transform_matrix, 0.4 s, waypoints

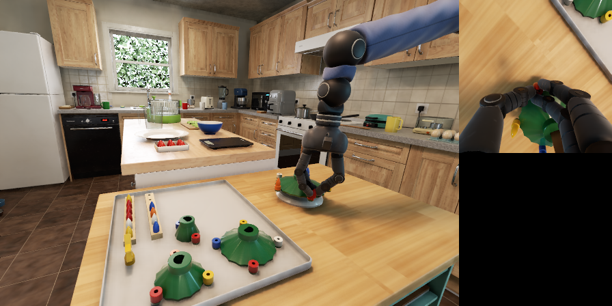R 597 -297 72, 1 7 -100, 92 40 4, 0, tips 0 -10 174, 15 14 178, -15 2 174. Base. Camera 370 261 318, 69 -67 -26, -69 -72 3
matrix: -0.401 0.916 0.009 0.597 0.914 0.399 0.073 -0.297 0.063 0.037 -0.997 0.072; gripper: 0.000; thumb: 0.000 -0.010 0.174; index: 0.015 0.014 0.178; middle: -0.015 0.002 0.174
base: 0.000 0.000 0.000

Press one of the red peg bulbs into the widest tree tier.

matrix: -0.400 0.916 0.006 0.599 0.914 0.399 0.067 -0.299 0.059 0.032 -0.998 0.075; gripper: 0.005; thumb: 0.000 -0.016 0.175; index: 0.015 0.018 0.177; middle: -0.015 0.007 0.175
